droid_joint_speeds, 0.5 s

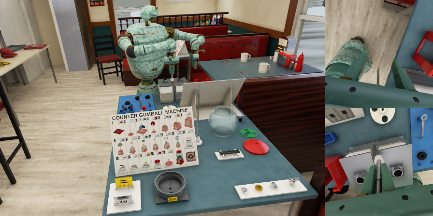R joints 93 22 -77 80 -140 122 44, 553 -106 241, 1 1 -100, -49 -87 -1, 12. L joints 74 60 -70 122 118 -117 -20, 413 265 179, 0 1 -100, 87 -49 0, 56. Torso joints 302. Base. Camera 1827 -1095 778, -73 51 -46, 59 81 -4

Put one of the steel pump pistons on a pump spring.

[0.02, -0.45, 0.03, -0.23, -0.10, 0.08, 0.17, 1.00, 0.00, 0.00, 0.00, 0.00, 0.00, 0.00, 0.00, 0.49, 0.001, 0.000, 0.000, 0.000]
